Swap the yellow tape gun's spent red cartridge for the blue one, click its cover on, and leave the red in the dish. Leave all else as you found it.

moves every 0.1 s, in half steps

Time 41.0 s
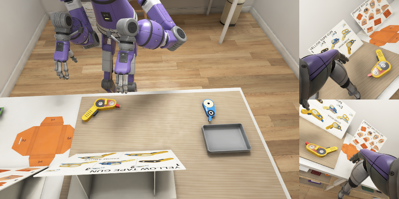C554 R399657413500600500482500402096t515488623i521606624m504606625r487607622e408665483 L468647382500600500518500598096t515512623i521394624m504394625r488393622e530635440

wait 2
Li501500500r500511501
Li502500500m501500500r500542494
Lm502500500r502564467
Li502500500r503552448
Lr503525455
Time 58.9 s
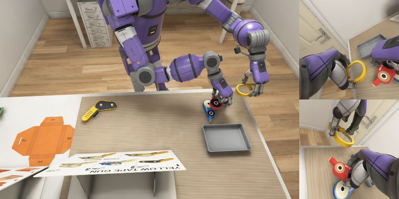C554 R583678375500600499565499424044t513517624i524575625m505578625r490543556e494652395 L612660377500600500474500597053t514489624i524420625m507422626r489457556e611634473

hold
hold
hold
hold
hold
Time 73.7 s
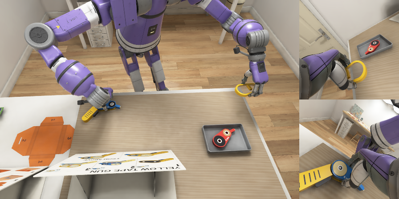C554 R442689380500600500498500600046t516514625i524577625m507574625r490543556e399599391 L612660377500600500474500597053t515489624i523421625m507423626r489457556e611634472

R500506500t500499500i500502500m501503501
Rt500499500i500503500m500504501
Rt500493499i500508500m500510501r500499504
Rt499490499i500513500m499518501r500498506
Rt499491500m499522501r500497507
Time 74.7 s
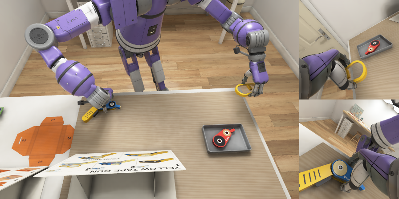C554 R442690380500600500498500600070t515504624i524589626m506589625r490541566e399600391 L612660377500600500474500597053t515489624i523421625m507423626r489457556e611634472

R500490500
R500476500
R500464500
R500456500
R500458500
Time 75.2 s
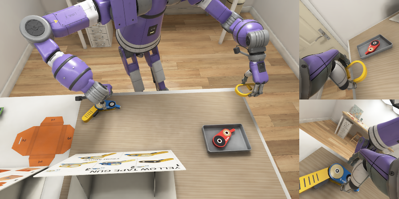C554 R442681380500600500498500600070t515504624i524589626m506589625r490541566e398593391 L612660377500600500474500597053t515489624i523421625m507423626r489457556e611634472

R500466500
R500478500
hold
hold
hold
B498498497
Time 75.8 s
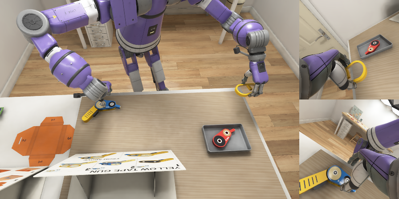C554 R441677380500600500498500600070t515504624i524589626m506589625r490541566e398588391 L612660377500600500474500597053t515489624i523421625m507423626r489457556e611634472

R500500500 B491492487
B482484474
B473477461
B468473454
B467472452
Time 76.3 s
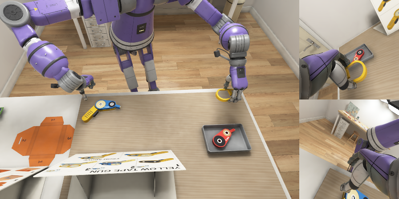C554 R414678394500600500511500599070t515504624i524589626m506589625r490541566e377588407 L583660369500600500487500599053t514489624i523421625m507423626r489457556e597634465

B468472453
B472476460
B478482469
B487489480
hold
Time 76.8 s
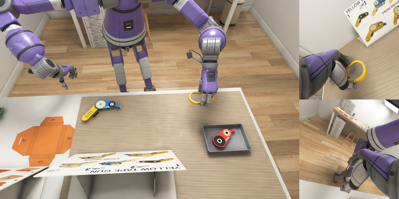C554 R391677410500600499523500597070t515504624i524589626m506589625r490541566e352588430 L555660366500600500499500600053t514489624i523421625m507423626r489457556e578634458

hold
hold
hold
hold
hold
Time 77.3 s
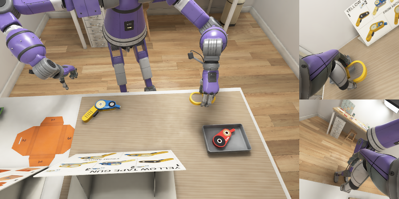C554 R392677409500600500523500597070t515504624i524589626m506589625r490541566e353588430 L556660365500600500498500600053t514489624i523421625m507423626r489457556e579634457

hold
L480504502
L452506506
L424510510
L408514512500502500500t506448481i498528493
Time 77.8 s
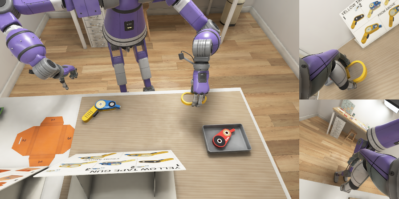C554 R392677409500600500523500597070t515504624i524589626m506589625r490541566e353588430 L544662367500600500499500600053t514489624i524421625m507423626r489457556e576637456

L399516514
L395516515
L395516515
L394516513500502500500
L394514513
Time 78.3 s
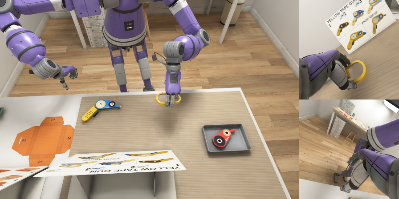C554 R392677409500600500523500597070t515504624i524589626m506589625r490541566e353588430 L516666370500600500500500600053t515489624i524421625m507423626r489457556e564645449

L395514515
L395516515e438520468
L394516513500502500500e436516469
L396514512e430516470
L397514514e427514475
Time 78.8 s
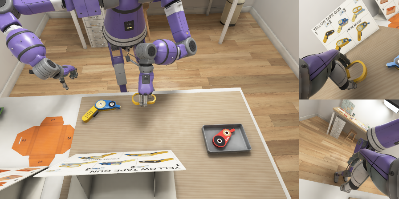C554 R392678409500600500523500597070t515504624i524589626m506589625r490541566e353588430 L487670374500600500501500600053t515489624i524421625m507423626r489457556e546651441

L397516514500502500500
L393516515
L395516515
L397514514e429492475
L399514514500502500500e444472461
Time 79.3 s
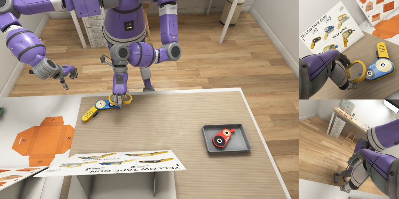C554 R392677409500600500523500597070t515504624i524589626m506589625r490541566e353588430 L461674377500600500501500600053t515489624i524421625m507423626r489457556e525652435

L401516513e447460454
L410524511500502502500e453462461
L432532509e463470471
L460536507e481478480
L488532503e501486487
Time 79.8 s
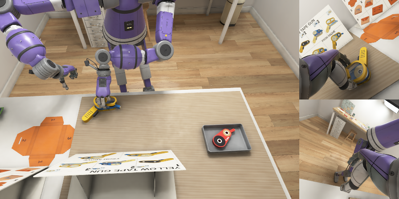C554 R392678409500600500523500597070t515504624i524589626m506589625r490541566e353588430 L441682380500600500502500600053t515489624i524421625m507423626r489457556e514643425

L500520500e507492494
hold
hold
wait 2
L502500500
L502498500
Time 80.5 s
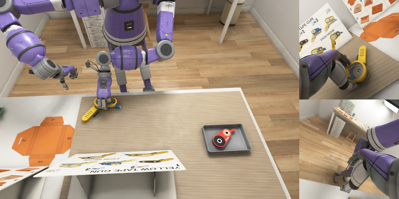C554 R392677409500600500523500597070t515504624i524589626m506589625r490541566e353588430 L441684380500600500503500600053t515489624i524421625m507423626r489457556e515642425

hold
Lt507448481
hold
hold
Lr501505502
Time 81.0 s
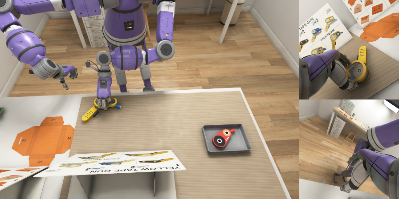C554 R392677409500600500523500597070t515504624i524589626m506589625r490541566e353588430 L441684380500600500503500600053t517489625i524420625m507423626r489457556e515642425

Lt504448481i497529493
Lr501505502
hold
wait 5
L500502498500500498500
L497502497
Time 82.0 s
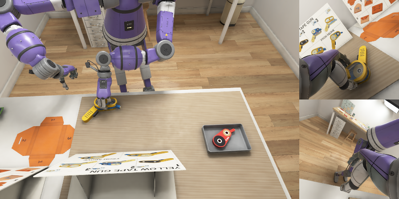C554 R392677409500600500523500597070t515504624i524589626m506589625r490541566e353588430 L441684380500600500503500600053t517489625i524420625m507423626r490463559e515642425

L495502495500500498500
L495504497
L498504498500500498500
L500506500
L500506500
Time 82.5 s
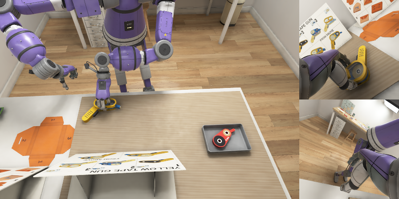C554 R392677409500600500523500597070t515504624i524589626m506589625r490541566e353588430 L440686379502600500503500600053t517489625i524420625m507423626r490463559e513642425

L500506500
L500506500
L500506500
L502508500
L502512500
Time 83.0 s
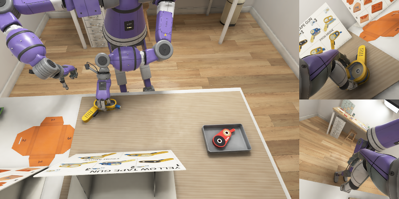C554 R392677409500600500523500597070t515504624i524589626m506589625r490541566e353588430 L440686379501600499503501600053t517489625i524421625m507423626r490463559e513642425

L502514500502500500500
L502516500
hold
L502516502
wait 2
L500508502
L500500502
L500494500
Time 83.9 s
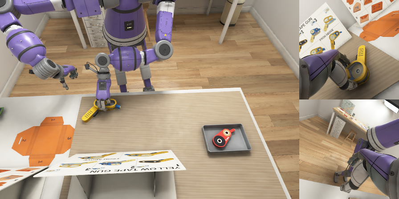C554 R392678409500600500523500597070t515504624i524589626m506589625r490541566e353588430 L440686379501600500503500600053t517489624i524421625m507423626r490463559e513643425

L500488500
hold
L500496500
hold
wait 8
L500502502500500502500
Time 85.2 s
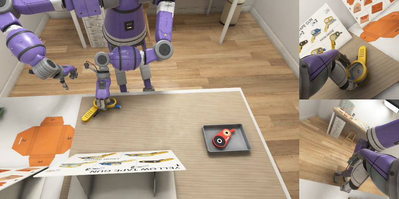C554 R392677409500600500523500597070t515504624i524589626m506589625r490541566e353588430 L440684379502600500503500600053t517489624i524421625m507423626r490463559e513642425

L504504501499500506500
L506506499500500508500
L506508499501500506500
L502510500501500504500
L500508500
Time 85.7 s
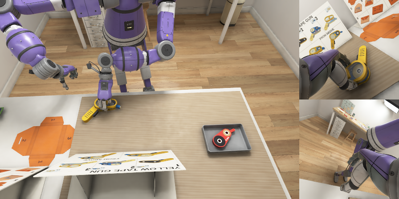C554 R392677409500600500523500597070t515504624i524589626m506589625r490541566e353588430 L441686379496600500503500600053t517489624i524421625m507423626r490463559e516644426

L498506500
L496504501
L494504501500500498500
L494504501
L496504501499500496500
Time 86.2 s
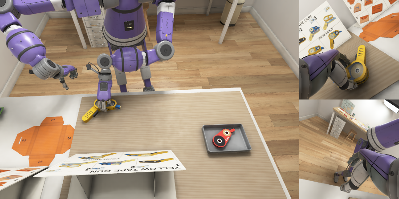C554 R392677409500600500523500597070t515504624i524589626m506589625r490541566e353588430 L440687379497600500503500600053t516489624i524421625m507423626r490463559e515644426

L500504500501500494500
L500504500501500494500
L500504500499500496500
L500502500500500498500
hold
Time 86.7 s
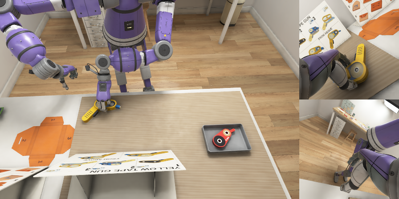C554 R392677409500600500523500597070t515504624i524589626m506589625r490541566e353588430 L440689379501600500503500600053t516489624i524421625m507423626r490463559e513644426

hold
L500504500
L500508500
L500514500
L500520500e500500500
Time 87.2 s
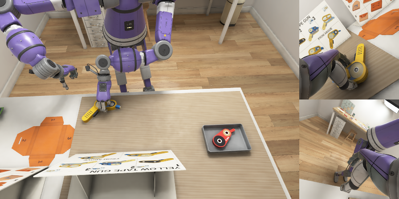C554 R392677409500600500523500597070t515504624i524589626m506589625r490541566e353588430 L440689379501600500503500600053t516489624i524421625m507423625r490463559e513644426

L502524500
L502530500
L502532502
L502530502
hold
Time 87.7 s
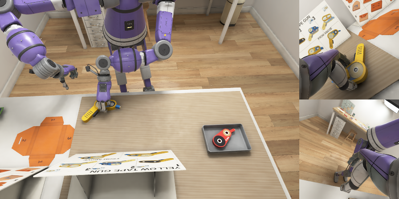C554 R392677410500600500523500597070t515504624i524589626m506589625r490541566e353588430 L439690379500600499503501600053t515491624i524422625m506424625r490463559e513643426

hold
L502522502
L502512502
L502506502
L502498502502500498500
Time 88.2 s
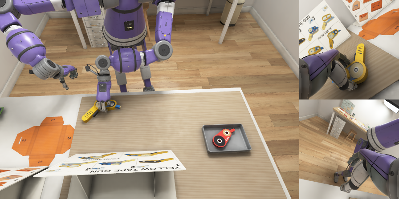C554 R392678409500600500523500597070t515504624i524589626m506589625r490541566e353588430 L440689379501600500502500600053t516490624i524422625m507424625r490463559e513643426

L502494502
L500492502
hold
hold
hold
L500504500t502471495i499514498m500513497
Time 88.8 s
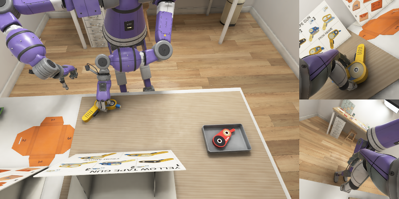C554 R392677409500600500523500597070t515504624i524589626m506589625r490541566e353588430 L440688379502600500502500600053t516490624i524422625m507424625r490463559e513643426

L500506500t501500500i500501500m500501500
L500506500t500501500i500499500m500499500
L500504500t500501500i500498500m500499500
Lt499500500i500498500m500498500
L500498500t500501500i500497500m500497500
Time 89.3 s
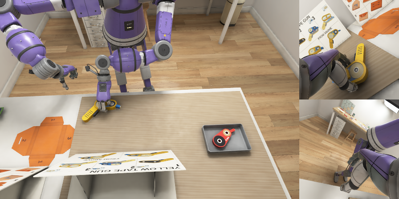C554 R392677409500600500523500597070t515504624i524589626m506589625r490541566e353588430 L440689379502600500503500600059t516494624i524419625m507421626r490463559e513643426

L500482500t500505500i500492500m500492500r500499503
L500462500t500508500i499487500m500487500r500499504
L502448508t499510500i499484500m499484500r500499504e508478480
L506440517i499489500r500498504e514464470
L512434534t500503500i500496500r500498504e519466473
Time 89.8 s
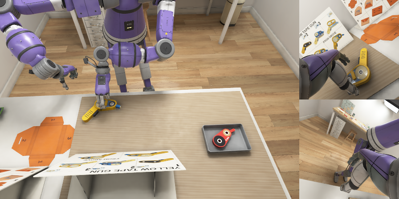C554 R392677409500600500523500597070t515504624i524589626m506589625r490541566e353588430 L441677382502600500503500600087t515505624i524401626m506404626r490461564e514639422

L517434550i500501500e521464473
L518442555t500499500e521464475
L518448553e515460476
L513460542e509470484
L510474527e505476487
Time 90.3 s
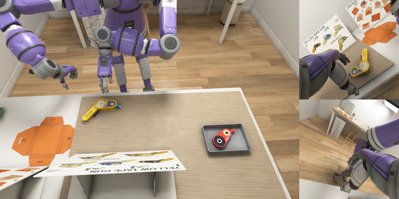C554 R392677409500600500523500597070t515504624i524589626m506589625r490541566e353588430 L445663395501600499503501600086t515504624i524403626m506403626r490460566e519630416

L505488513e502484491
hold
hold
hold
hold
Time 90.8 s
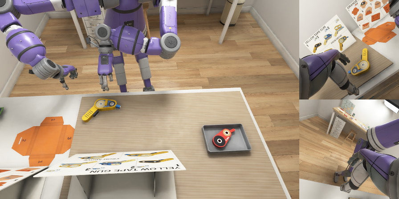C554 R392677409500600500523500597070t515504624i524589626m506589625r490541566e353588430 L445662396502600500502500600086t515504624i524403626m506403626r490460566e519628415

hold
hold
hold
hold
hold
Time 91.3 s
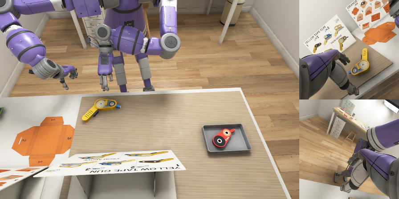C554 R392677409500600500523500597070t515504624i524589626m506589625r490541566e353588430 L445662396502600500503500600086t515504624i524403626m506403626r490460566e519628415

done
